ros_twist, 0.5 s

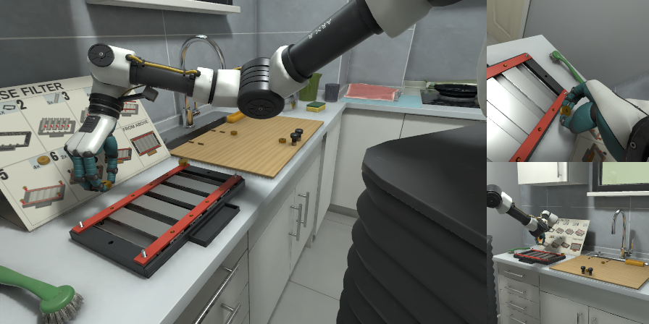R 488 -468 86, 0 0 -100, 60 80 0, 17, tips 15 31 124, 23 63 125, 6 64 125, -10 43 56, -22 42 51. Base. Camera 375 100 359, -29 -86 -43, -94 33 -2

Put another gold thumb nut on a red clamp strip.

twist: {linear: {x: -0.004, y: -0.003, z: 0.000}, angular: {x: 0.01, y: -0.01, z: 0.00}}
gripper: {position: 0.002}
thumb: {thumb_x: 0.000, thumb_y: 0.000, thumb_z: 0.000}
index: {index_x: 0.000, index_y: 0.000, index_z: 0.000}
middle: {middle_x: 0.000, middle_y: 0.000, middle_z: 0.000}
ring: {ring_x: 0.000, ring_y: 0.000, ring_z: 0.000}
little: {little_x: 0.000, little_y: 0.000, little_z: 0.000}
cmd_vel: {linear: {x: 0.041, y: 0.051}, angular: {z: 0.153}}
